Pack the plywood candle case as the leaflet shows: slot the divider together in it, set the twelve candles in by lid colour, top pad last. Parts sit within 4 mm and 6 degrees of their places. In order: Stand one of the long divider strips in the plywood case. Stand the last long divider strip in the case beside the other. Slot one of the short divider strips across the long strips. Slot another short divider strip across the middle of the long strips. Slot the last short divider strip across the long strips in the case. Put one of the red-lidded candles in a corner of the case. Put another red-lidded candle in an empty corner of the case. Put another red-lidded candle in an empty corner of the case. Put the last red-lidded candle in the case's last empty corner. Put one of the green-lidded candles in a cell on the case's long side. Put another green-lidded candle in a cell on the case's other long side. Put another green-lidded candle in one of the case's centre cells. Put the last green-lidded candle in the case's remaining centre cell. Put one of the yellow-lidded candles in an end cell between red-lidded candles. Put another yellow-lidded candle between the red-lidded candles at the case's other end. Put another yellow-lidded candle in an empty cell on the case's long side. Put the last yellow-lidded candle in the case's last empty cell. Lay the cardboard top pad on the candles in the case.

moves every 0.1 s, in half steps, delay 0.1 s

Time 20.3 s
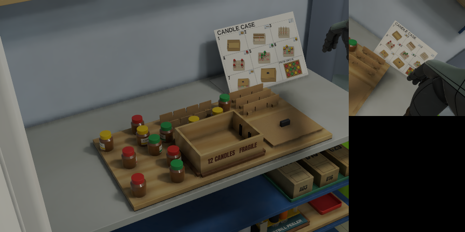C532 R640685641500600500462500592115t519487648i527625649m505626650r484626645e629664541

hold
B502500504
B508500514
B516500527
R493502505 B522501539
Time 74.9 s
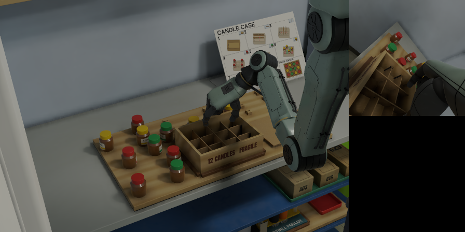C532 R526720592491595531403498476049t520509649i520603650m507553590r487548580e579695509

R436492467509530501500t500502500i500497500
R434494466509530501500t500507500i501492500m500500497r500501498
R431498466509528501500t500499500i500498500m501500500r500501500
R430506465507524500500t500503500m500500501
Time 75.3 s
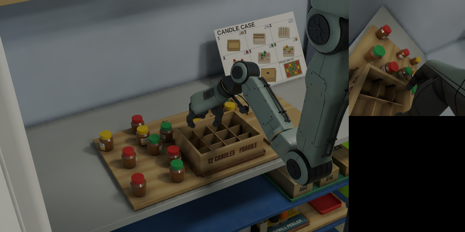C532 R512718585500593538400500500037t520517649i520594650m507553589r487548579e579696498

R426514463507518500500t500504500i500496500m500500501r500500501
R428522464504512500500t500511499i501489499m500500497r500500497
R436528467502508501500t499500500i499500500m500499500r500499500
R448528474t500497500i499504500m500500501
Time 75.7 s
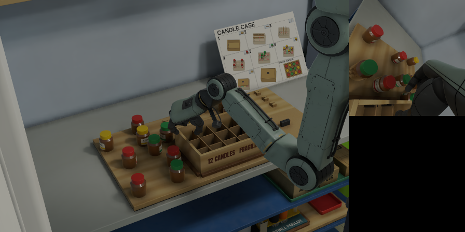C532 R497720578507591541401501515028t520523649i520588650m508553589r487549579e578696496

R459524479
R474518486t500498500
R484510492
R492504497
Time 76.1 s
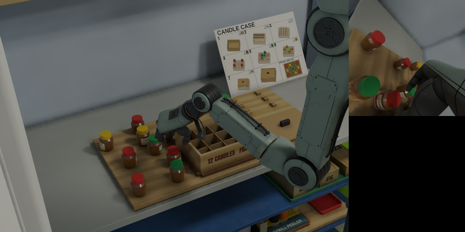C532 R487726573508591542401501517032t520521649i519591650m508553589r487548579e577696496

hold
hold
hold
R501510498t500501500i500499500
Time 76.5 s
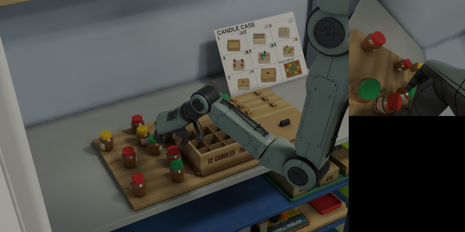C532 R486726573507591541401500516032t519521649i519591650m508553590r487548579e577696496

R501520498t500506500i500495500m500500499r500500499
R500526500t500502500i500499500m500499500r500500501
R500528500502500501500t500503500i500498500m500499500r500501500
R500526500t501507499i501493499m500500498r500501499
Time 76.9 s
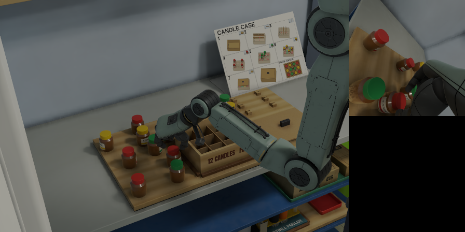C532 R486731573507591542401500516027t520524649i520589650m508552589r487548579e577696496

R501520498t500502500i500497500m500501500r500501500
R500512500t500504500i500496500r500500501
R500506500t499497501i499497501
Ri500496500m500500501
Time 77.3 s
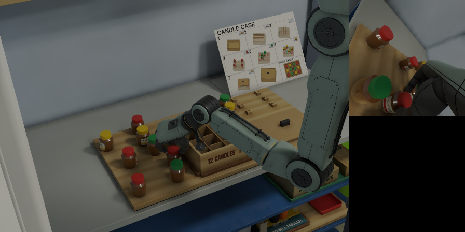C532 R486734573507590542401500516022t520527649i520585650m508553589r487549580e579696495

Ri500499500
Rt500507499i501495499m500500499r500500499
Rt501513497i502490497m500500496r500500496
Rt501517496i502485496
R500498500m500500496r500500496
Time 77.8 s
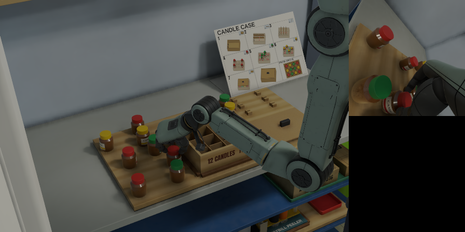C532 R486734573507590542401500516020t520529649i520583650m508553587r487549578e579696495

R500486500i502485497m500500496r500500497
R500470500m500500496r500500497
R500442500m500500496r500500497
R502420501m500500496r500501497
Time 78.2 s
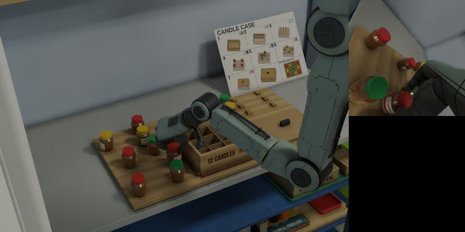C532 R486730573507590542401500516019t520529648i521582650m508553582r487549574e578696495

R507412507
R520418517498502499500m500500497r500501497
R544442535498506499500
R567470551500506500500m500501498r500501497
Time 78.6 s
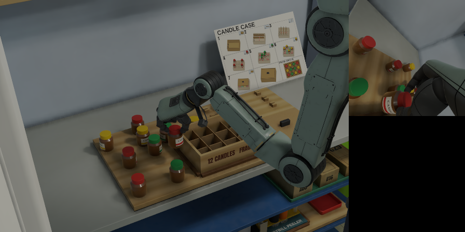C532 R490712575507591542401499517019t520529648i521582650m508553578r487550570e574696498

R584490565500508500500
R594498573500510500500
R597500575501510498500
R595502574501510498500
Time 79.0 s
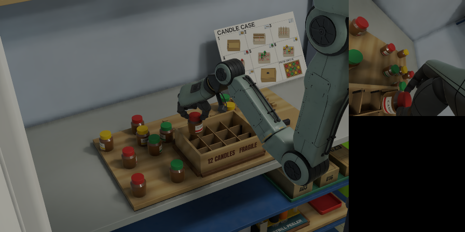C532 R509710590508591541403499523020t520529648i521582650m508554576r487551568e577696500

R595502574501510498500
R594500573501510498500
R584500565499508497500
R572500555499508497500
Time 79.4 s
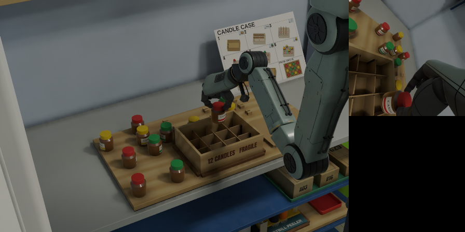C532 R529711606511591540404499529020t520529648i521582650m508554576r487551568e578695504

R549500538501506498500
R528500523
R514500509501502498500
hold
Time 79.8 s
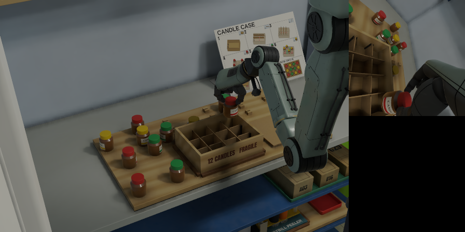C532 R539711613513591540405499532020t519529648i521582650m508554576r487551568e579695509

R500498500
hold
hold
hold
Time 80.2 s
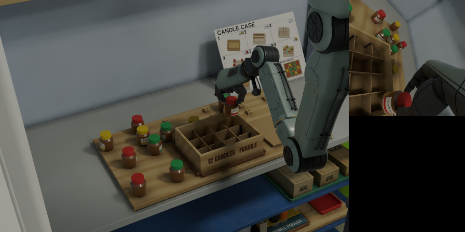C532 R539711613514591540406500533020t519529648i521582650m508554576r487551568e579695509

R500508500502500501500
R500520500
R500534500501500503500t502514497m500500499r500501499
R501542503
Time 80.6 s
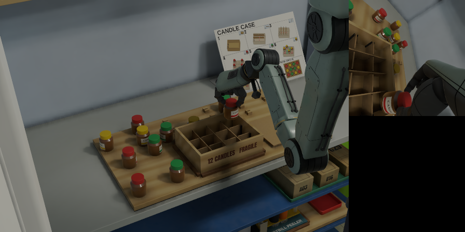C532 R539714613513591540406499533020t519529648i521582650m508554576r487551568e579695508

R502546501
R501546498
R499546494
R499542494
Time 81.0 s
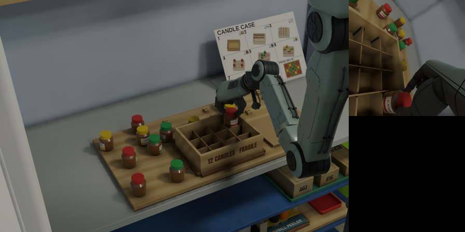C532 R540725614512591540406498533020t520529648i521582650m508554576r487552567e580695505

R498536496
R498526499t501511498i501489498
R500514500t500504499i500496499
Rt500499500i500501500
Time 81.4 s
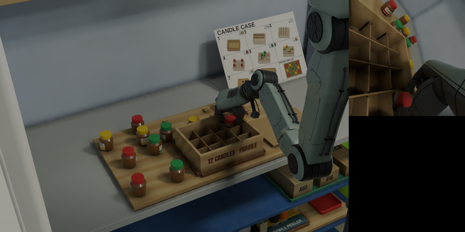C532 R539732613512591540406498533020t520529648i520582650m508554576r487552567e580696502

R500500500
Rt500499500
Rt500499500i500501500
Rt500498500
Ri500501500
R500494496
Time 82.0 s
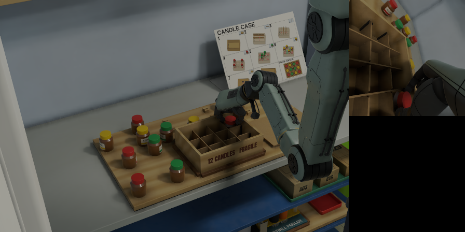C532 R539732613512591541406498533024t520526648i520585650m508554576r487552567e581696502

R498488492
R499480494
R498472499i500502500m500499503r500499502
R492466502499502502500t500496500i500506500m500499507r500497507
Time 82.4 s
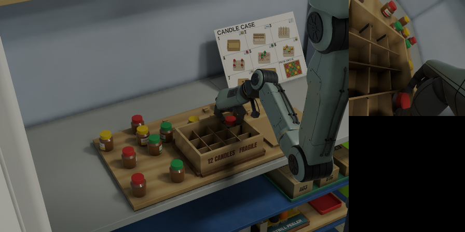C532 R539730612512591541406498533025t520525648i520585650m508554576r487552567e581696501

R481466504495504504500t499495500i499506500r500497508
R460478510487510509500m500500507r500498508
R439492514483514513500m500500507r500499506
R419498520479518518500m500500506r500500504
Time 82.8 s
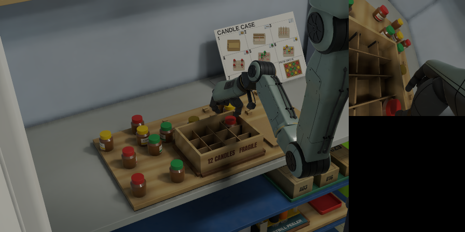C532 R534723613511593536407496537031t520521649i520591650m508553583r487549575e579695506

R408498522477522521500m500500504
R405498523475524522500r500500501
R406498521475522522500r500500501
R406498521476522523500
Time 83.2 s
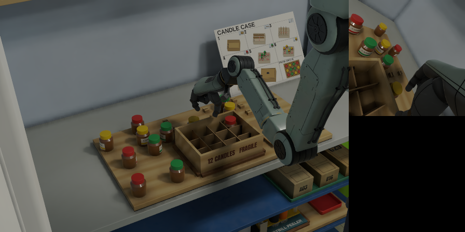C532 R515723617502598518415492552032t519520648i520591650m508552589r487548579e572692518

R405500520475522525500
R403500522475524525500
R405500523476524523500
R406500521476522523500
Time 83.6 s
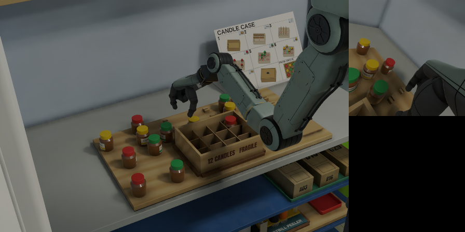C532 R493723621487599499427491568032t519520648i520591650m508552589r487548580e564687529

R406500521476522523500
R406500521476524523500
R407502520476524523500
R418506517479522522500
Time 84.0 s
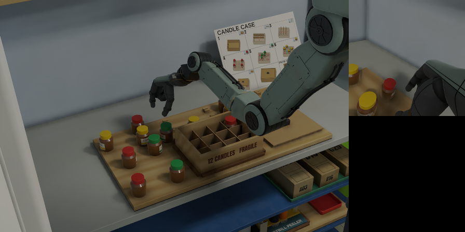C532 R471723625470594484441495581032t519520648i520591650m508552589r487548580e554680539

R434508515484518518500
R456514510490512512500
R478516505494508506500
R494512501
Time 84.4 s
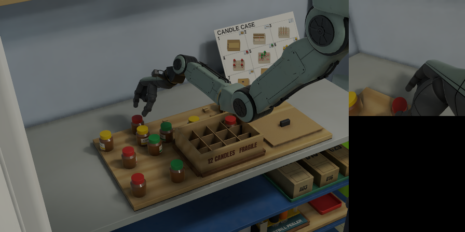C532 R456725627456586476452500588032t519520648i520591650m508552589r487548580e547673545

hold
R502500501502500501500
hold
hold
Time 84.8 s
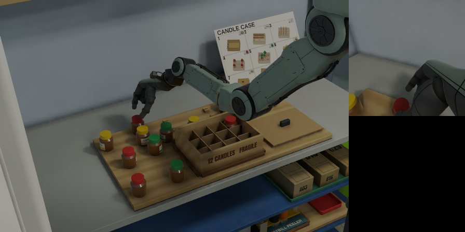C532 R455726628455586476454500589032t519520648i520591650m508552589r487548580e546673545

R499510497t500502500i500498500
R499520497i500497500
R499528497t501507499i501492499m500500498r500500498
R500528500t500502500i500497500m500500501r499500500
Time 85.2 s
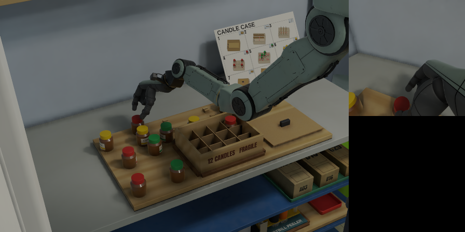C532 R455728627455586476454500589031t519521649i520590650m508552589r487548580e546673545

R501526498t500504500i500496500r500500501
R500518500t500503501i500497501r500500501
R500510500i500495500
R500504500t499504500i500494500
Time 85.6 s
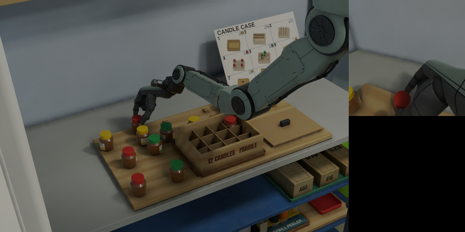C532 R455734627455586476454500589024t520526648i520585650m508552590r487548580e546672546

Rt500505500i500499500
Rt499501499i500497499
Rt500506499i501491498m500500498r500500499
Rt501511497i502485496m500499496r500500496
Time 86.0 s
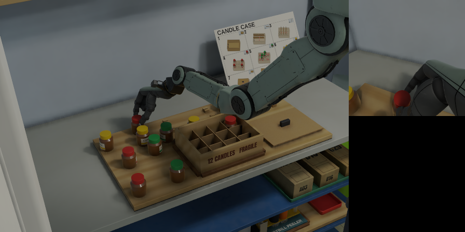C532 R455734627454586476454500589020t520529649i520584650m508552590r487548580e546672546

R500500500t501516497i502483496
R500488500m500500496r500500496
R500472500m500500496r500500497
R500442500m500500496r500500497
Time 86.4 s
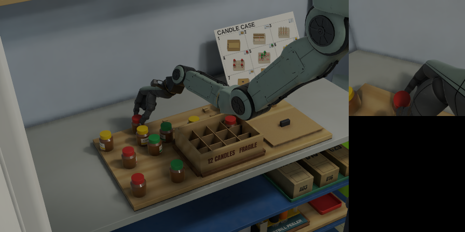C532 R455733627455586476454500589018t519529649i520581650m508552585r487548575e546672546

R504420498m500500496r500500497
R514416490500506500500t502515496m500500496r500501497
R524424484499512502500
R538444474499518502500m500500496r500501497
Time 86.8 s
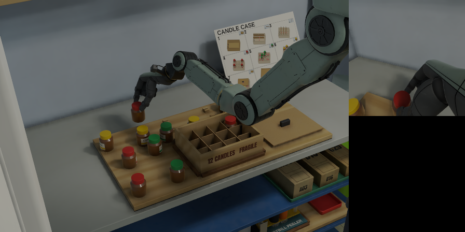C532 R457717626454586478457500590018t519529649i520581650m508552580r487549571e548675543

R550466465500524500500
R561484456498530499500
R571492448498536499500t502515497m500502499r500501498
R578500443498540499500
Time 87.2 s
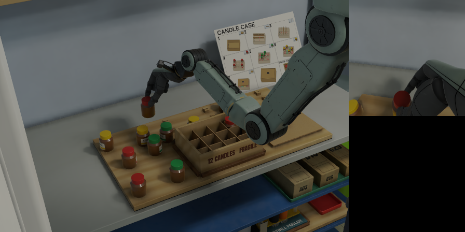C532 R469710619450586488476500597018t519529648i520581650m508552577r487550569e555684531

R584502442500542500500
R583502443500542500500
R581502442498542499500
R578502443498542499500
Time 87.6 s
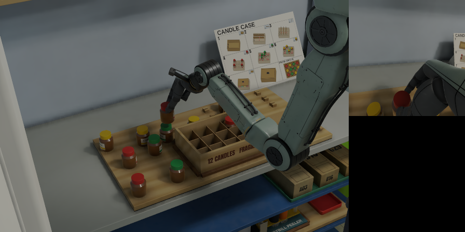C532 R487710607449586505508499600019t520529648i520581650m508554576r486551568e566693512

R570504449500538500500
R559502459500530500500
R541502472498520499500
R523500482498512499500
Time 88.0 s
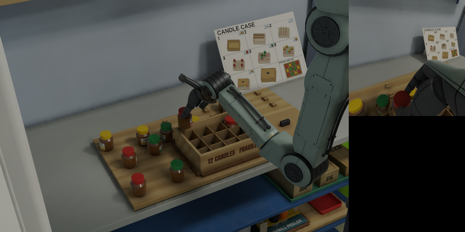C532 R501711597451585518534500594019t520529648i520581650m508554576r486551568e576696499

R510502492498506499500
R503500499
hold
hold
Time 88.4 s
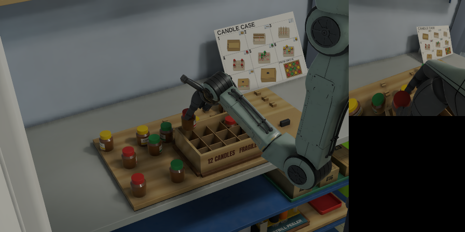C532 R503711596452586519538500593019t520529648i520581650m508554576r486551568e578696497

R500508500501500503500
R499520502
R499532502501500503500
R499542502501502503500
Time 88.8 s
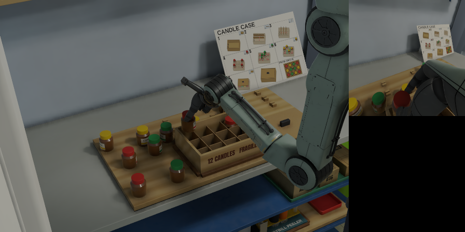C532 R503714596451585519538500593019t520529648i520581650m508554576r486551568e578696496

R500548500
R500546500
R503546499
R504544498
